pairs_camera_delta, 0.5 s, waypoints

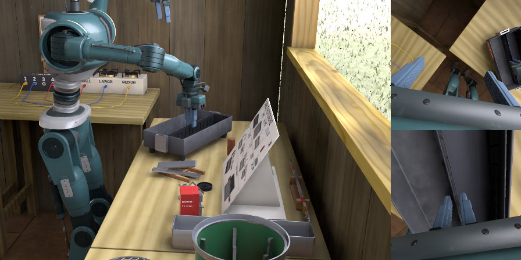R -17 -26 2059, 1 95 31, 85 15 -51, 16. L -140 -498 2262, 11 91 41, 36 34 -87, 110. Base. Camera 705, 2 -95 -31

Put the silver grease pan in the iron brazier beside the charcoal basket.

R: position x=+2 y=-123 z=-40 | L: position x=+8 y=+65 z=+4 rotation rx=-23.6 ry=+11.4 rz=-0.8 | base forward=+0 left=+0 turn_left=+0.0
